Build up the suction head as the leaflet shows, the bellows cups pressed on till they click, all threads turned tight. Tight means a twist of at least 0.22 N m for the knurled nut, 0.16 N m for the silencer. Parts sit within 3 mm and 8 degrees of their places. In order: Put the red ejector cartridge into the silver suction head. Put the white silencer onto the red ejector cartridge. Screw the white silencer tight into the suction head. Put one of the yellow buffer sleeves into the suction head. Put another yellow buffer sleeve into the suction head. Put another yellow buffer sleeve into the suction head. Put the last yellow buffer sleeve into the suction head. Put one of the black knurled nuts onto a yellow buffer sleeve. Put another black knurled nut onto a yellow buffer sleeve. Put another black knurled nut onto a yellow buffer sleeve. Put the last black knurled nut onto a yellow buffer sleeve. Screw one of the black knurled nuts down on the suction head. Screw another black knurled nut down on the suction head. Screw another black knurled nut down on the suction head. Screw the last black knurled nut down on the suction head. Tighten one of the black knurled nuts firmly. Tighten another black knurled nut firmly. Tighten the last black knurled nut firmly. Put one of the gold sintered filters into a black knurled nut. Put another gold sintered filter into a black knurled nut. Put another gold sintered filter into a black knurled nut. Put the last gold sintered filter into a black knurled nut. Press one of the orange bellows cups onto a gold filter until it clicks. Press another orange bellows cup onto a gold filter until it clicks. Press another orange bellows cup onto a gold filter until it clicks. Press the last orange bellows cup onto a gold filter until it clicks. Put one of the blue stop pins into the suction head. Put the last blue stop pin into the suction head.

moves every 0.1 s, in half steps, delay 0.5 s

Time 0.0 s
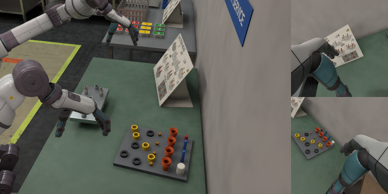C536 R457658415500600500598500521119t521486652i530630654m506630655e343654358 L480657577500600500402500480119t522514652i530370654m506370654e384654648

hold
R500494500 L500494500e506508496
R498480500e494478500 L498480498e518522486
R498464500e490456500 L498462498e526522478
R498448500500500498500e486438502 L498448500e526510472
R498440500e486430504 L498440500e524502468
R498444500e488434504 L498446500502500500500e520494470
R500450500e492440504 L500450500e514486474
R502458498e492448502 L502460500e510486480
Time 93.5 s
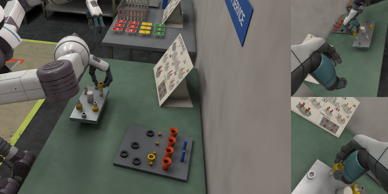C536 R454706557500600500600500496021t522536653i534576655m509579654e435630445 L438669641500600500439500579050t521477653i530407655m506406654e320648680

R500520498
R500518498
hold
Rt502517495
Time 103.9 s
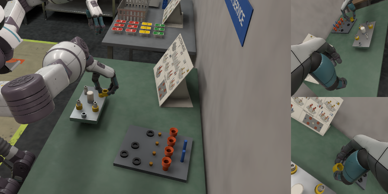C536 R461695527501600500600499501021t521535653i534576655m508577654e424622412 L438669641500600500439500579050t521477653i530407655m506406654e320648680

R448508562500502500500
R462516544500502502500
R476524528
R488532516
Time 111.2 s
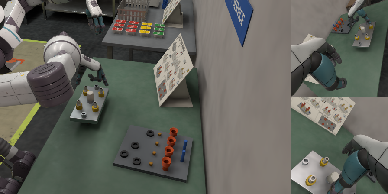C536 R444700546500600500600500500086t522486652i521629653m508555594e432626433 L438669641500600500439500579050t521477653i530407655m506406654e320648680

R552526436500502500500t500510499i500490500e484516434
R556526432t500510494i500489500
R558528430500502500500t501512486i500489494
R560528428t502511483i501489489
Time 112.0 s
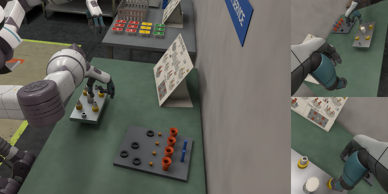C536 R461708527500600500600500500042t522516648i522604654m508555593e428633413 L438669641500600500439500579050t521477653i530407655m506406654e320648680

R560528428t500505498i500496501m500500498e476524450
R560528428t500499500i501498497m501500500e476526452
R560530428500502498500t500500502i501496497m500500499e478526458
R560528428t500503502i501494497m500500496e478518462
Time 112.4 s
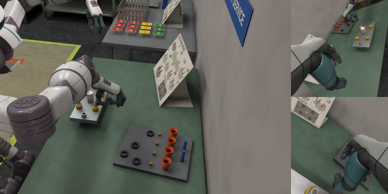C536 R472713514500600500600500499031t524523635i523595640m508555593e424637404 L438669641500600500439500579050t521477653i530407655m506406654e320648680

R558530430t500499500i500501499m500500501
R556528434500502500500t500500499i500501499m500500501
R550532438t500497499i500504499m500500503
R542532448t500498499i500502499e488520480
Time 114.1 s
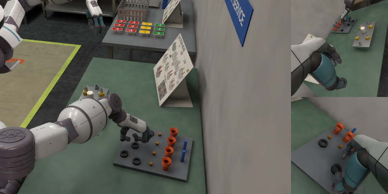C536 R501733479500600500600500496029t524524633i525592635m508555593e414651384 L438669641500600500439500579050t521477653i530407655m506406654e320647680

hold
R498504500
hold
hold
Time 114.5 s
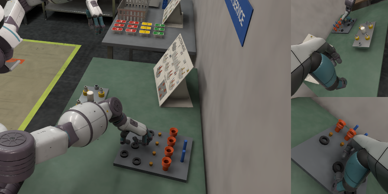C536 R501738478499600500600501497029t524524633i525592635m508555593e414654384 L438669641500600500439500579050t521477653i530407655m506406654e320647680

hold
Rt500503500i500497500
Rt500504500i500495500
Rt500504500
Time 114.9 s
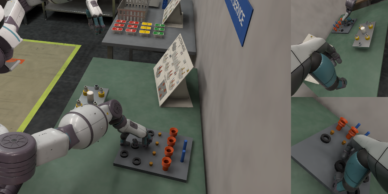C536 R501741479499600500600501497029t524524633i525592635m508555593e415656384 L438669641500600500439500579050t521477653i530407655m506406654e320647680

Rt500504500i500496500
Rt500503500i500496500
Rt500503500i500496500
Ri501496500
Rt500503500i501496500
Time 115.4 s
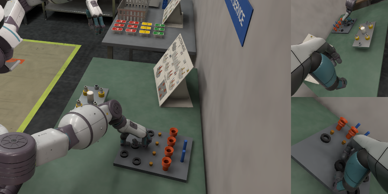C536 R501741478499600501600501497024t524527633i525589635m508555593e414656383 L438669641500600500439500579050t521477653i530407655m506406654e320647680

Rt500499500i500499500
Rt500502499i500498499m500500497
Rt500504498i500496498m500499496
hold
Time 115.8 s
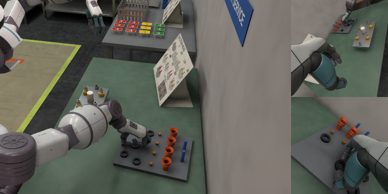C536 R501741478499600501600501497019t524531633i525584635m508555593e414656383 L438669641500600500439500579050t521477653i530407655m506406654e320647680

R500492500t501506499i501494499m500500496
R500476502m500500496e498482498
R496460506500498498500t500505499m500500496e498474500
R488448512500494500500t500506498i501493498m500500496e494468496
R478438522500484500500e492466496
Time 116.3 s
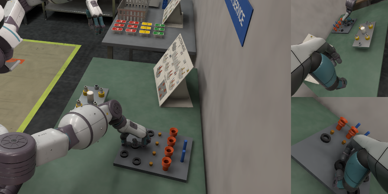C536 R501741478499600500600501497016t524532633i526583634m508554590e414656384 L438669641500600500439500579050t521477653i530407655m506406654e320647680

R464436532498472500500m500500496e488466490
R454434544500464500500e486464488 Le498498500
R448434548500462502500m500500497e486466490 Le500500500
R450428550500460500500m500501498e486462492
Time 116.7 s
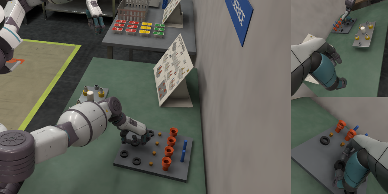C536 R500736479500600500600500498016t525532633i526583635m508554585e414654383 L438669641500600500439500579050t521477653i530407655m506406654e320648680

R446434550500460502500e490466498
R448436552502460502500e490466498
R448442552502462502500
R446452552500460502500
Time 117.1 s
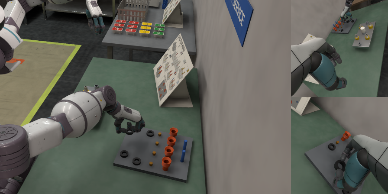C536 R493723486500600500599500517016t524532633i526583635m508554581e412647382 L438669641500600500439500579050t521477653i530407655m506406654e320648680

R442462556500460502500
R436474562500460502500e508488514
R432486566502462502500e512492518
R430494570502460502500e518498524
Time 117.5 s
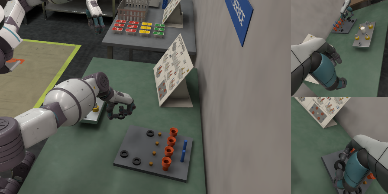C536 R483709496500600500590500543016t524532633i526583635m508555580e410639381 L438669641500600500439500579050t521477653i530407655m506406654e320648680

R428504570502460502500e522504528
R434510566500462500500
R444512554500468500500
R458514542502474502500
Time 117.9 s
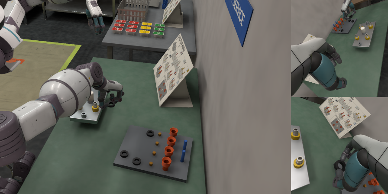C536 R469702509500600499573500568016t524532633i526583635m508555580e410635383 L438669641500600500439500579050t521477653i530407655m506406654e320648680

R472518528502484502500
R484526516500492502500
R490532508
R494536506e508516506
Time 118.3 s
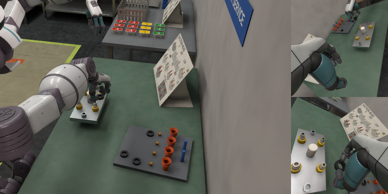C536 R457703521501600499555500583016t524532633i526583635m508555580e414635387 L438669641500600500439500579050t521477653i530407655m506406654e320648680

R498534502502500500500e504512504
R500524500e502510502
R498516498
hold
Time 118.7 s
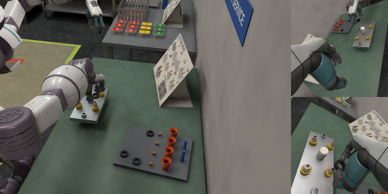C536 R451708526500600499546500589016t524532633i526583635m508555580e417639391 L438669641500600500439500579050t521477653i530407655m506406654e320648680

R500500500
hold
hold
R500504500
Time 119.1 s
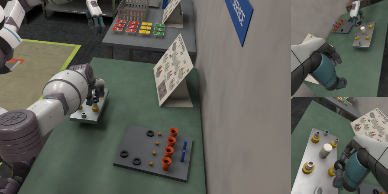C536 R451713526500600500546500589016t524532633i526583635m508555580e418642391 L438669641500600500439500579050t521477653i530407655m506406654e320648680

R500510498
R500516498
R500518498
R500520500
R500520500
R500518500
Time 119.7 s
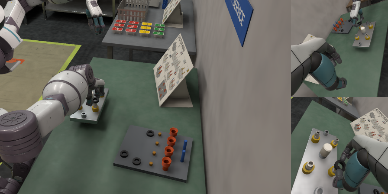C536 R451714526500600500546500589016t524532633i526583635m508555580e418642391 L438669641500600500439500579050t521477653i530407655m506406654e320648680

R500516500
R500510500
hold
hold
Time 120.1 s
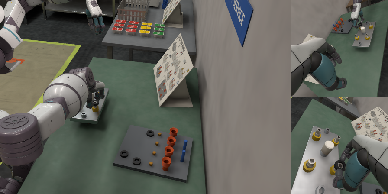C536 R451718526500600500546500589016t524532633i526583635m508555580e418645391 L438669641500600500439500579050t521477653i530407655m506406654e320648680

R500504500500526500500
R500504498500554500500
R500504498500570500500e516494522
R500504498500572500500
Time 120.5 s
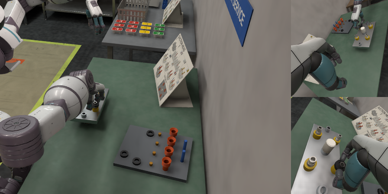C536 R451719526500600500546499589016t524532633i526583635m508555580e419646391 L438668641500600500439500579050t521477653i530407655m506406654e320648680

R500502500500570498500
R500502500498566498500e530498550
R502502500498544498500
R502502500
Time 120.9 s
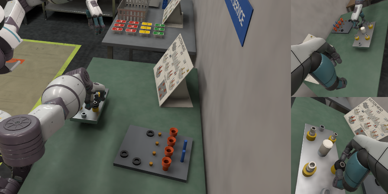C536 R451719526500600501570500572016t524533633i526583635m508555580e420646393 L438668641500600500439500579050t521477653i530407655m506406654e320648680

hold
hold
hold
Rt500502499i500496498
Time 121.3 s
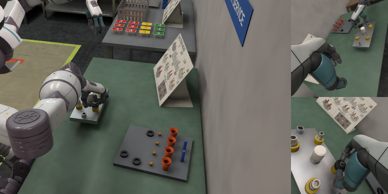C536 R450719526500600501592500539016t524533633i526583635m508555580e423646398 L438669641500600500439500579050t521477653i530407655m506406654e320648680

R502500500t499500500i500499500
Rt500499500i500501500
Rt500499500
Rt500499500i500501500
R502500500t500499500i500501500
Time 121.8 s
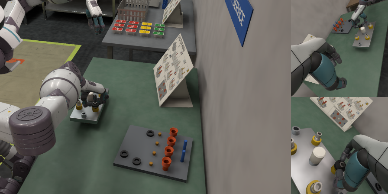C536 R450719526500600500593500536016t524532633i526583635m508555580e425645401 L438669641500600500439500579050t521477653i530407655m506406654e320648680

R500488500t500494501i499506500m500500501
R502472500t500491500i499509499m500499506
R510452496i499507499m500500507e490466492
R526446490t500498499m500500507
R554468478500496500500m500500507
R582502468500492502500t500502500m500500506e486514472
R600526460500492502500e488522472
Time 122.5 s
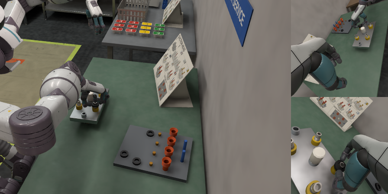C536 R451719526500600500593500536021t524529634i525585636m508555580e425645401 L438669641500600500439500579050t521477653i530407655m506406654e320648680

R602530460500492500500m500500502e490524474
R600528462502492498500m500500501e494528480
R600528462502490498500e496526488
R600528462500490500500
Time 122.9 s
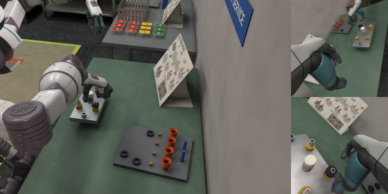C536 R456710524501600500593499537030t524523633i524592635m508555588e422640399 L438668641500600500439500579050t521477653i530407655m506406654e320648680

R600528462500492500500
R600528462502492498500e506526504
R600530462502492498500
R600526462500492498500
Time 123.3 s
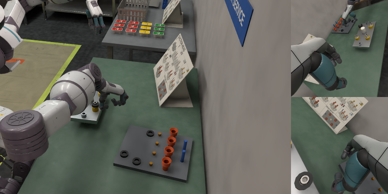C536 R476715516500600500591500542029t524524633i524592635m508554592e421645394 L438669641500600500439500579050t521477653i530407655m506406654e320648680

R594528464500492498500e514528518
R582532470500492498500e514526520
R564536476e512524518
R538538486
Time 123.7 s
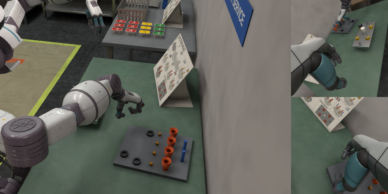C536 R496721509499600500588501548029t524524633i524592635m508555593e421650394 L438669641500600500439500579050t521477653i530407655m506406654e320648680

R518534494500498498500
R504520500
hold
hold
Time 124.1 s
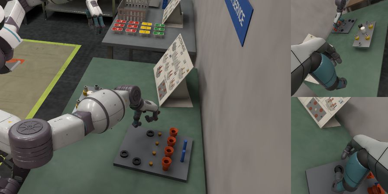C536 R515727502499600500585501553029t524524633i524592635m508555593e424655397 L438669641500600500439500579050t521477653i530407655m506406654e320648680

R498510498
R498522498
R500532498
R500530498
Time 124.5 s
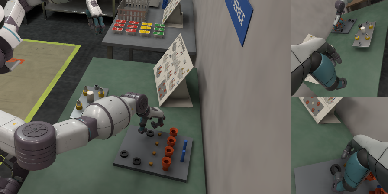C536 R520733500500600500584501554029t524524633i524592635m508555593e425659399 L438669641500600500439500579050t521477653i530407655m506406654e320647680

R500528500
R500520500
R500510500
hold
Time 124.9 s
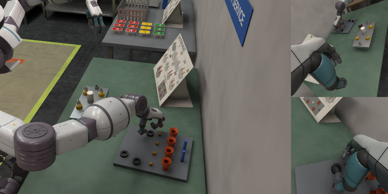C536 R520735500500600500584500554029t524524633i524592635m508555593e425660399 L438669641500600500439500579050t521477653i530407655m506406654e320647680

hold
R500502500t500503500i500497501
Rt500504500i500495501
Rt500504500
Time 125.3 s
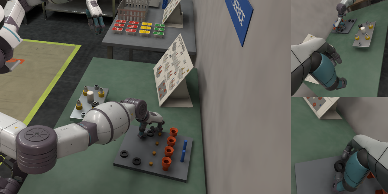C536 R520740500500600500584500554029t524524633i524592635m508555593e425664399 L438669641500600500439500579050t521477653i530407655m506406654e320647680

Rt500504500i501495500
Rt500504500i501495500
Ri501495500
Rt500499500i499500500
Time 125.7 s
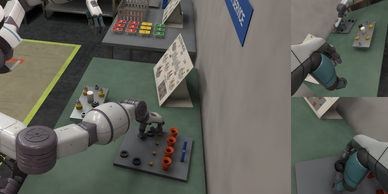C536 R520740500500600500584500554026t524526633i525590635m508555593e425664399 L438669641500600500439500579050t521477653i530407655m506406654e320647680

Rt500500499i500499499m500500499
Rt500503498i500496498m500500496
Rt501505498i501495498
R500492500m500500496
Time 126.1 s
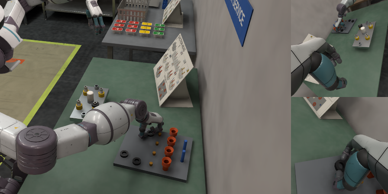C536 R520741500500600500584500554020t524529634i525585635m508555593e425664399 L438669641500600500439500579050t521477653i530407655m506406654e320647680

R498476500t500503500i500496500m500500496e498482496
R488454504500502500500t500501500i500497500m500500496e494468490
R470438510500504500500m500500496e490460484
R446430520500506500500m500500496e486456480
R426430526500508500500e482452476
R412430530500510500500t500502499i501496499e484448482
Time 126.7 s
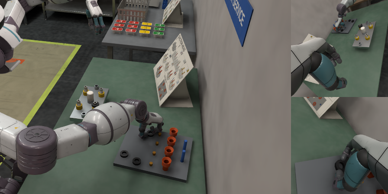C536 R520741499500600500584500554018t525531632i526584634m508555589e425664399 L438669641500600500439500579050t521477653i530407655m506406654e320647680

R408434530500512502500t500503499m500501498
R408432532500512502500i501495499m500501497
R408436532500512502500t500504498i501494498e488452494
R406440532500512502500t500505498
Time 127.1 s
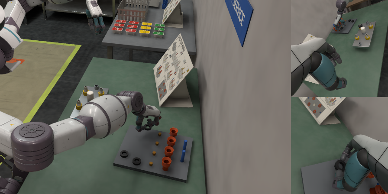C536 R514730501500600500585500552019t525531633i525584635m508555584e423657396 L438669641500600500439500579050t521477653i530407655m506406654e320648680

R402446532498512502500
R396456534498512502500m500500499e496460506
R392466536500510502500e498460512
R392478538500510502500e504466520
